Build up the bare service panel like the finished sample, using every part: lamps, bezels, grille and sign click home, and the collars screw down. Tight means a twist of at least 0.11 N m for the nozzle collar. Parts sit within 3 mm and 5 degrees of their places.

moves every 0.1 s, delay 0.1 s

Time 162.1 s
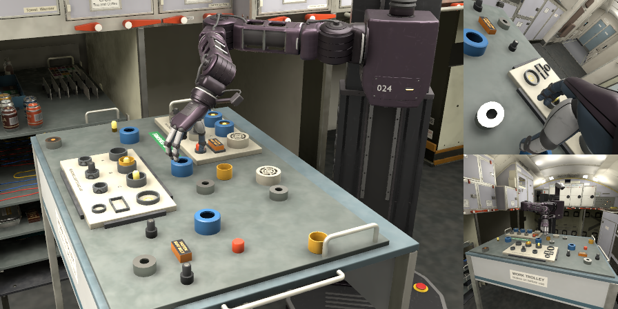C524 R477635555498600500423499436062t512502605i520577606m505577605r492534555l482532550e491583638

R556501485500485499500
R555501485500485499500
R553503486500485499500
R548504487500485499500
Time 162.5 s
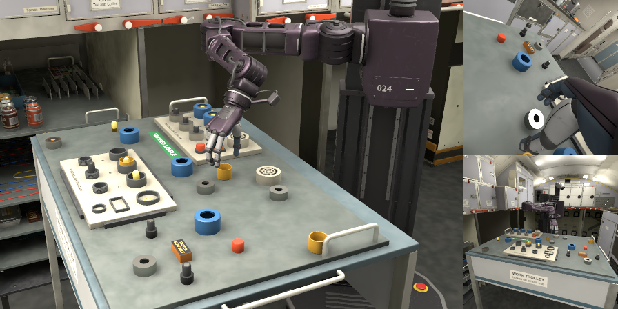C524 R499635549499600500438499421062t512502604i520577606m505577605r492534555l482532550e490584632

R539507490500487499500
R530508492500489499500
R517506496501493499500
hold
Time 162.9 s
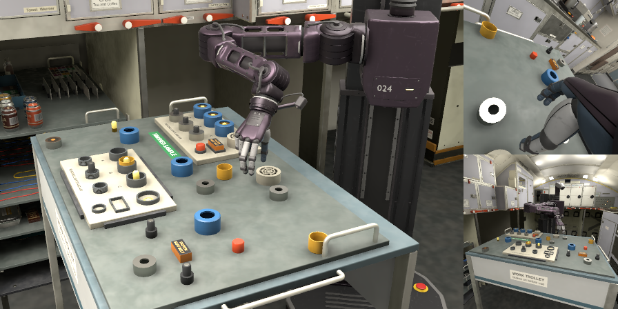C524 R515638545500600500453499412062t512502604i520577606m505577605r492534555l482532550e489587623

R501500500500499500500
hold
R501500500
hold
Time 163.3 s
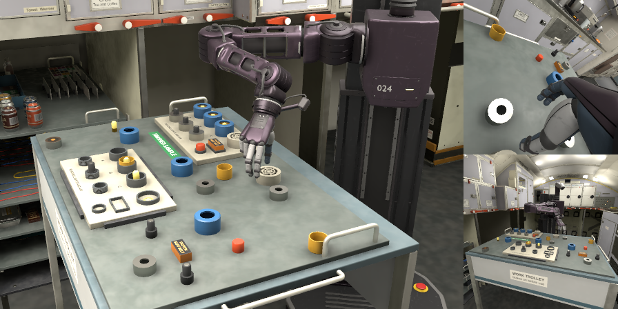C524 R516638545500600500456500410062t512502604i520577606m505577605r492534555l482532550e489587623

B503502500
B510507500
B521513500
B532520500
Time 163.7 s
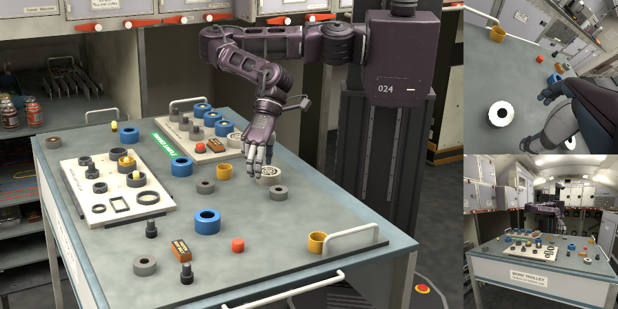C524 R517638543500600500456500410062t512502604i520577606m505577605r492534555l482532550e490587621

B541526501
B547530501
B551532501
B553533500
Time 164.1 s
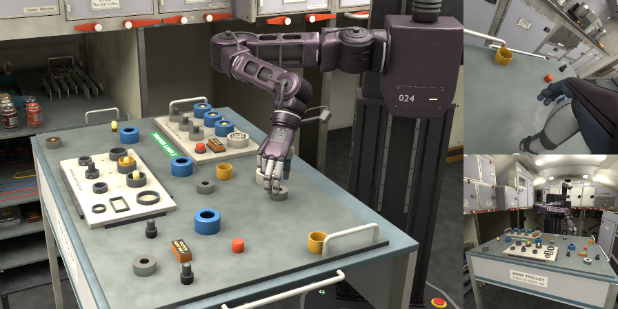C524 R527638522500600500456500410062t512502604i520577606m505577605r492534555l482532550e498587602

B552533500
B549531500
B545528501
B536523501
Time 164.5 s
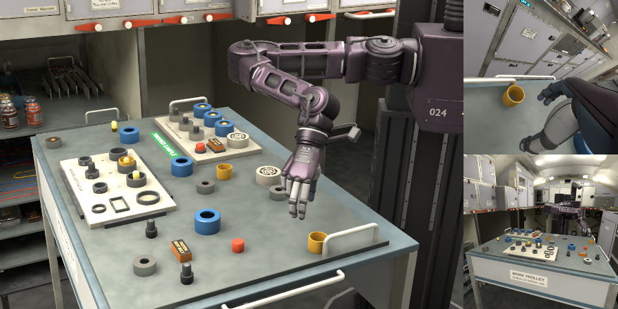C524 R537638497500600500456500410062t512502604i520577606m505577605r492534555l482532550e509587578

B527518500
B517511500
hold
hold
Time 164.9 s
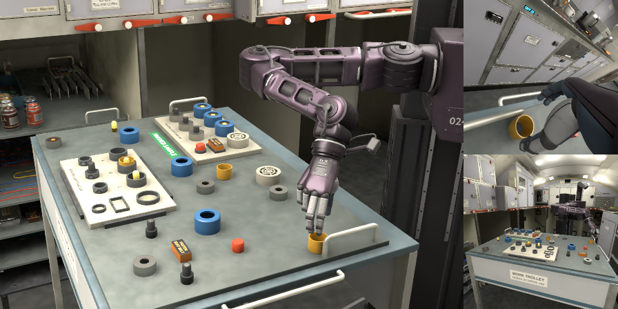C524 R542638486500600500456500410062t512502604i520577606m505577605r492534555l482532550e515587565

hold
hold
hold
hold
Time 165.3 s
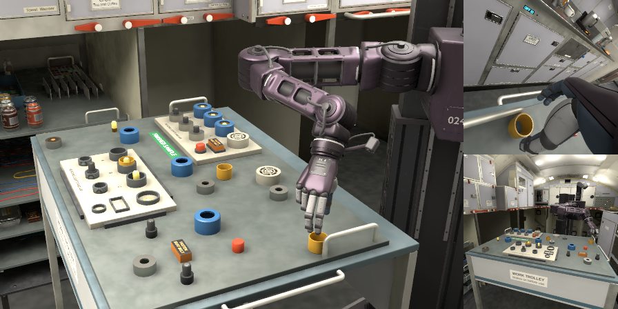C524 R542638486500600500456500410062t512502604i520577606m505577605r492534555l482532550e515587564

hold
hold
R500514502t500505500i500497500m500495500
R500527503500501500500
R500528503t500505500i500497500m500495500
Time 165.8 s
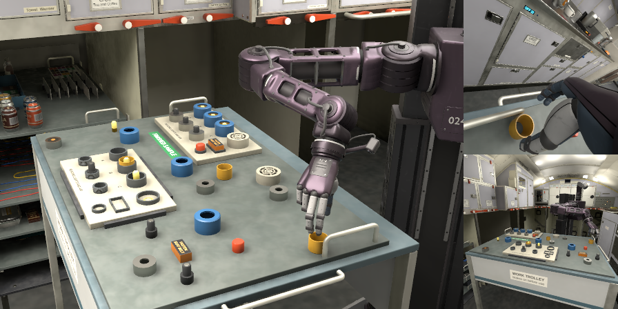C524 R542640486500600500457500410061t512503605i520576606m505576605r492534555l482532550e515587564

R501520502t500504500i500497500m501495500
R501510501t500504500i500497500m501495500
Rt500504500i500497500m500495500
Rt500504500i500496500m500495500
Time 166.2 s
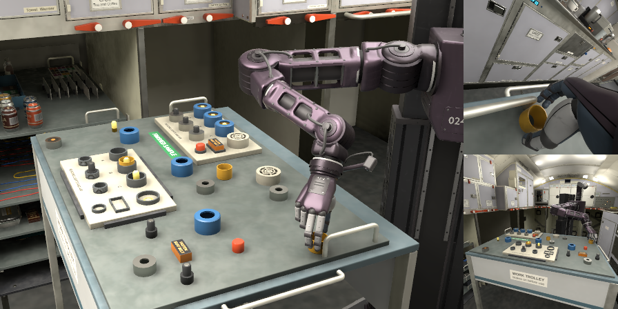C524 R542649487500600500456500410049t513509605i520572606m506569605r492534555l482532550e515589563

Rt500504500i500496500m500495500
Rt500504500i500496500m500495500
Rt500504500i500495500m500495500
Rt500504500i500495500m500495500
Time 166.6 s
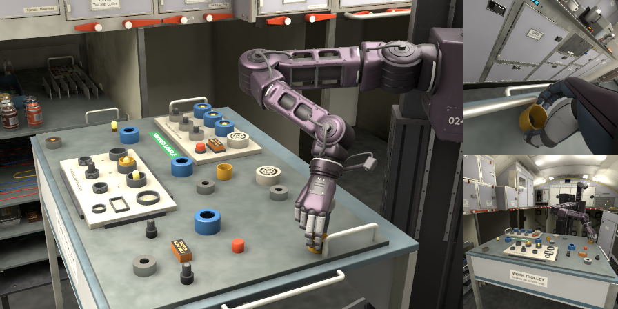C524 R542649487500600500456500410039t513513605i520567606m505563605r492534555l482532550e515589563

Rt500504500i500494500m500498500
Rt500499500i500494500m500501500
R501498500i500493500
R501490499i500496500
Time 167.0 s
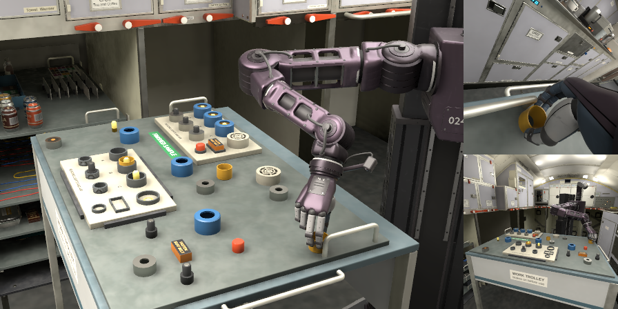C524 R542649487500600500456500410034t513515605i520561606m505561606r492534555l482532550e515589563

R501479499t500508499i500498499m500497499l500500499
R500467500t501512499m500495499r500500498l500500498
R497461503500502500500t501509499m500497499
R483466512500508500500i499496499m500497499r500500497l500500498
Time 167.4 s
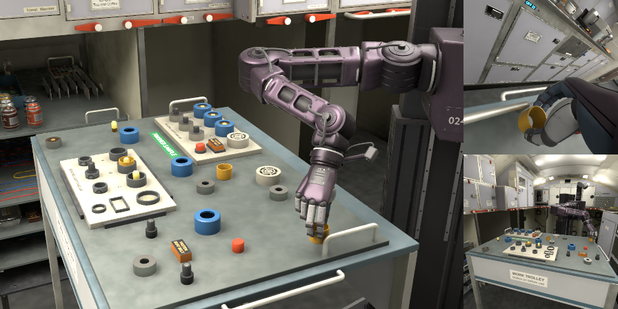C524 R542641487500600500456500410032t512516605i520559606m506561605r492534555l482533549e515587565

R467477521500514500500t501507499i499495499m500495499l501500498
R456486528500517500500t500509498i499494499r500500498
R454492530500517500500r500500498l501500498
R454495530500516500500r500500498l500500498e510491537
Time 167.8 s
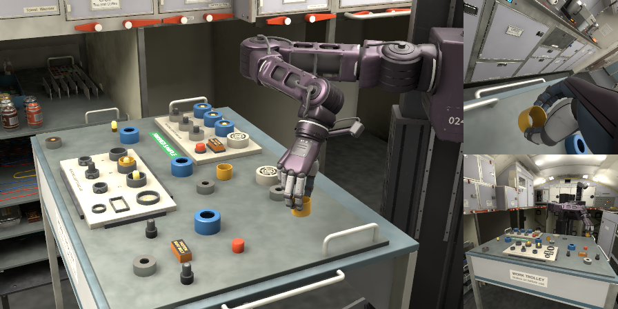C524 R530631494500600500442500418031t513516605i520559605m506560605r492534552l483533547e516583576

R453496529500515501500r500500498e510495535
R453497529500515501500
R453498530501515500500t501510499r500501498l500501499
R453499530501515500500t501511498m499495498
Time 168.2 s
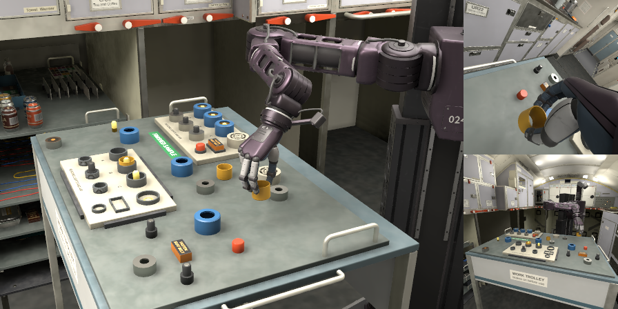C524 R511629506500600499426500433031t513516604i520559605m506560605r492534550l482533545e520580590

R453499529500515501500t501513498i499494499m499494498l500501499
R454500529500515501500r499501499l500501499
R454500530500515500500
R453501530500515500500r500501499l500501499
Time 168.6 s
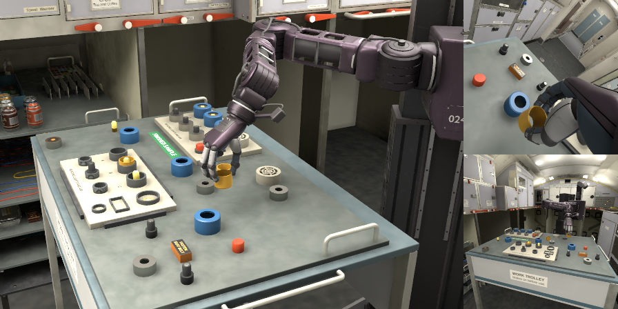C524 R493629518500600500414500449031t513516604i520559606m505560605r492535548l482534544e524578597

R453501529500514501500e502501503
R453502529501514501500e500503500
R453502530501515501500e498504497
R454503530500516501500
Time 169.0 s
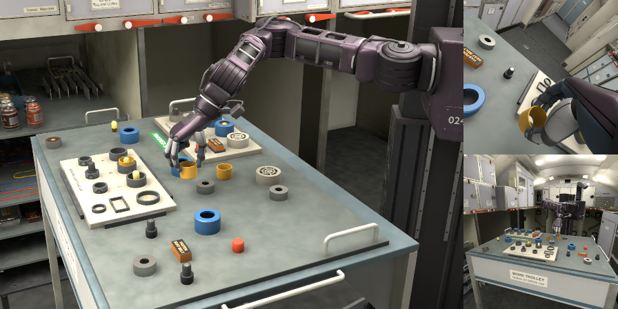C524 R473630530501600500406500467031t513516605i520559606m505560605r492536547l482535543e525578599

R454504529500516501500
R456506527500515501500
R460507524501514500500
R468509520501513501500
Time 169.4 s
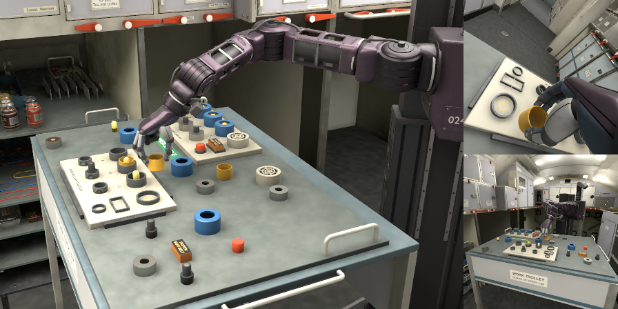C524 R455632542501600500401500488031t513516605i520559606m505560605r492536547l482535543e523578596

R477509514500511501500
R488506507500507501500
R496502501t500511498m501495499r499501499
Rt500509499i500495499m501496499
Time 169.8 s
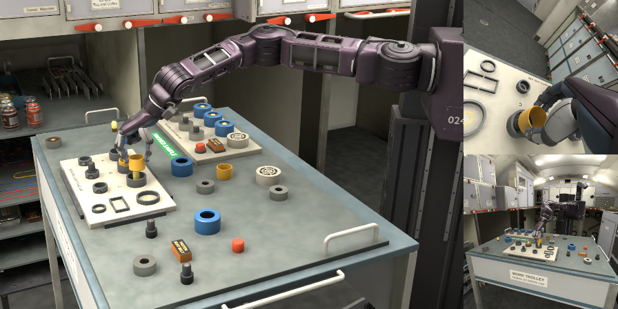C524 R444635549500600500400500503031t513516605i520559606m505560605r492536547l482535543e521580591

hold
hold
R501505498504500501500
R501510497507500502500
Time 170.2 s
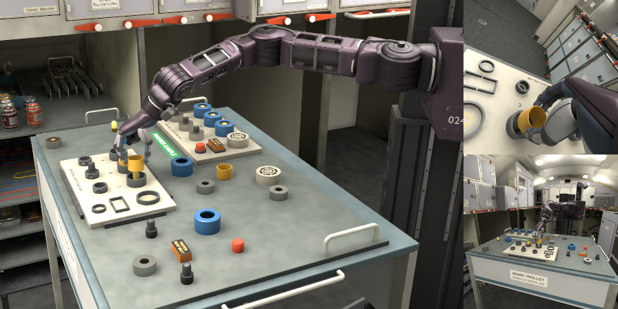C524 R444635549500600500400500503031t512516605i520559606m506560605r491536547l482535543e520580591

R501511496506500501500
R501507497
R501504499
R501505500
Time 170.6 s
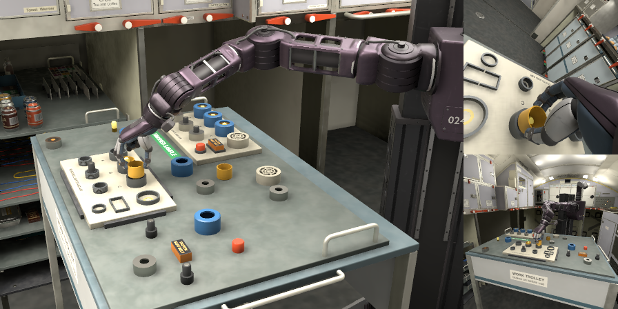C524 R444639548499600507400499503031t512516605i520559606m506560605r491536547l482535543e519581588

R501509500
R501513500t502509498
R501509499
hold
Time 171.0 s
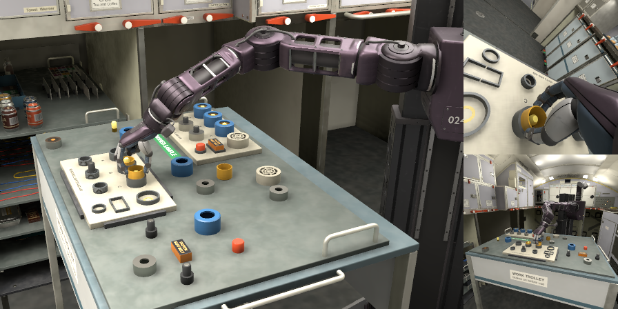C524 R444643548499600507400499503031t512516605i520559606m506560605r491536547l482535543e519581587

hold
Rt500507499i499497499m499497499
Rt500502500i500499500m500499500
Rt500499500i500501500m500501500
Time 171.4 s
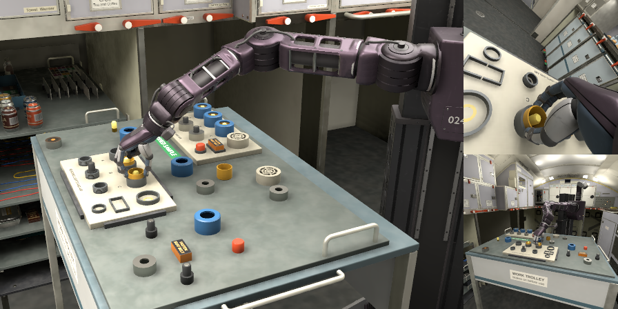C524 R444644548499600507400499503031t513516604i520559606m506560605r491536547l482535543e519581587

R502497499t500497500i500503500m501503500
R505490496500498501500t500495500i500505500m500505500
R511483490500494501500t500493500i500510500m500508500r500499503l500500502
R522484478499489502500t500496500i500507500l500499503
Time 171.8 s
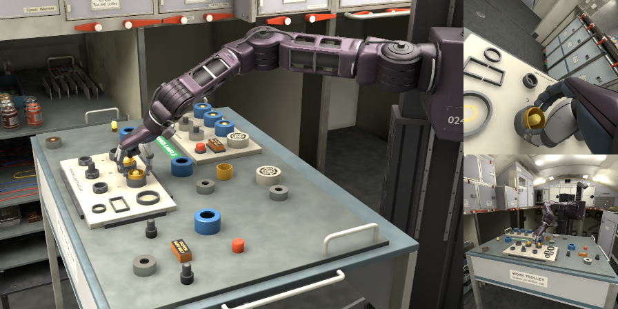C524 R444642548498600507400498502038t513513605i520562606m506564605r491536547l482535543e519581587

R532490467499486502500m500503500r500498506l501498505e504499510
R538496460499484502500r500500503e503501507
R540498458498484502500r500501503l500500502
R541500458498484502500r500500502l500500501
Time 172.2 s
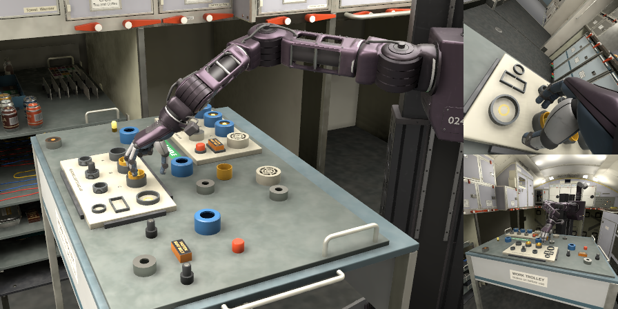C524 R455638537494600505401495485048t513509604i520569606m506569605r491535552l482533548e521580591

R542502458498484502500l500500501
R542503457498484502500l500500501
R541503457498485501500r500500501l500500501
R541504458498485501500
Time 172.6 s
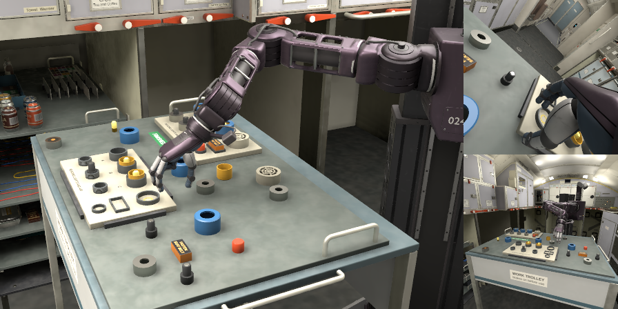C524 R471639520490600501407491464048t513509604i520569606m506569605r491535554l482533549e520580590

R541505458497484501500r500499501
R540506458497484501500l501500501
R540506459498484501500
R538507460498484501500
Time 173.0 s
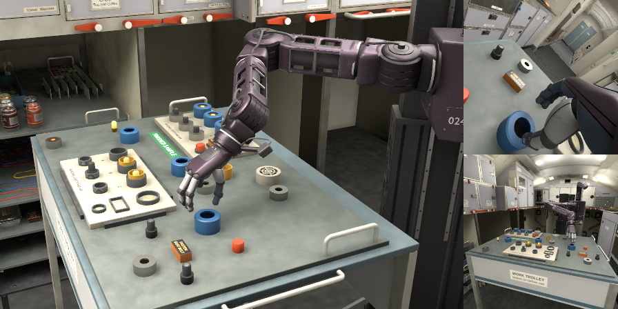C524 R487641503489599495417488445048t513509604i520569606m506569605r491534555l482533550e518582583

R536509464497485501500
R529511471497487501500
R522511479498489500500
R512507488499493500500
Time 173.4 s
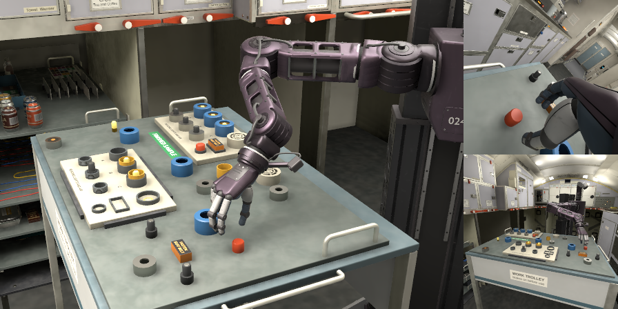C524 R500644488489599490430485430048t513509604i520569606m506569605r491534555l482533550e516585575

hold
hold
hold
hold
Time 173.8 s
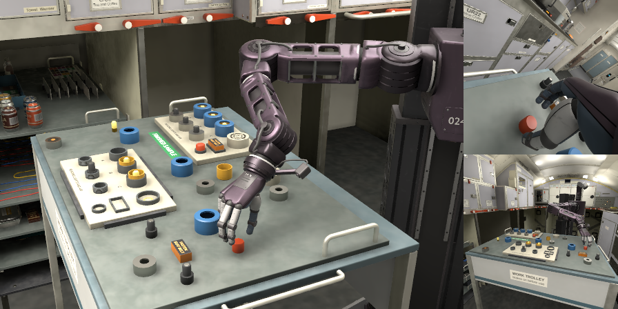C524 R503646485490599489434484426048t513509604i520569606m506569605r491534555l482533550e515586572

hold
R500500501
hold
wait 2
R500509500t500505500i500495500m500495500
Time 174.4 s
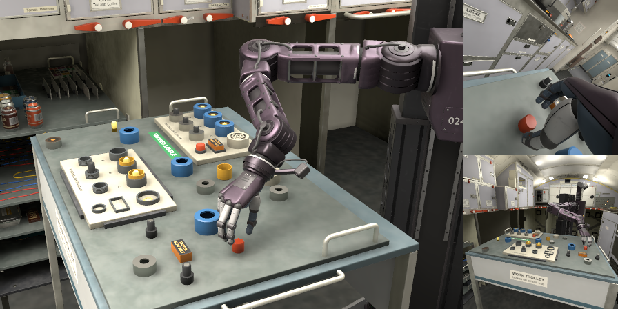C524 R503646486490599488434484426048t513509604i520569606m506569605r491534555l482533550e515586573

R500517500
R501515501t500505500i500495500m500495500
Rt500504500i500494500m500495500
Rt500504500i500494500m500495500
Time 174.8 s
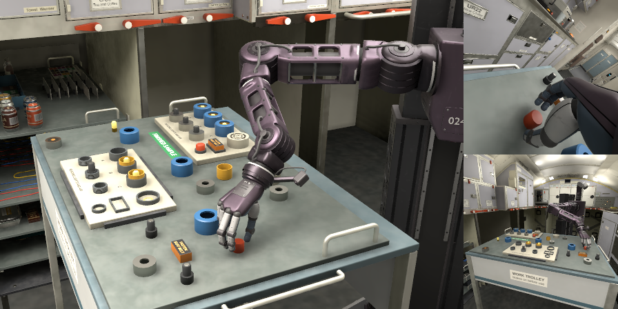C524 R503651486490599489434485426039t513513605i520565606m506564605r491534555l482533550e515586571

Rt500504500i500494500m500495500
Rt500504500i500493500m500495500
Rt500504500i500493500m500495500
Rt499504500i499493500m500495500
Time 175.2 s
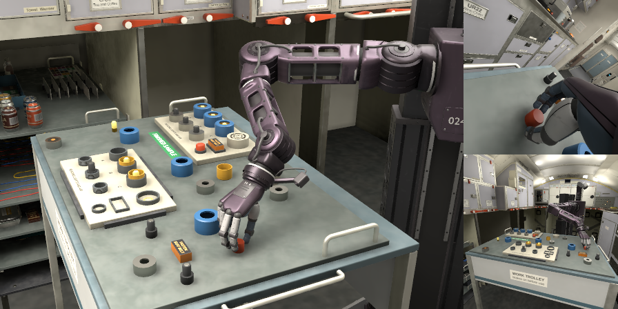C524 R503651486490599488434485426027t513518605i520557606m506558605r491534555l482533550e515586571

Rt499505500i499493500m500495500
Rt499500500i500497500m500495500
Ri500499499
Rt501507499i499495499m499498499l500500499
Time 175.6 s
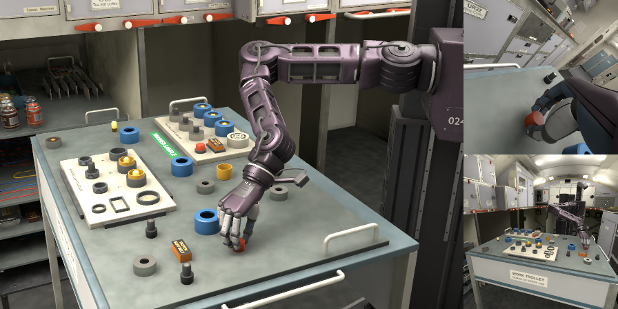C524 R503651486490599488434484426020t512520605i520551606m506553606r491534555l482533550e515586571

R500499500t502513497i499494498m499498498r500500498l500500498
R498492501500501500500
R493484502500503500500i499493498m500496499r500500497l501500498
R481480508500507500500m500495499l501500498
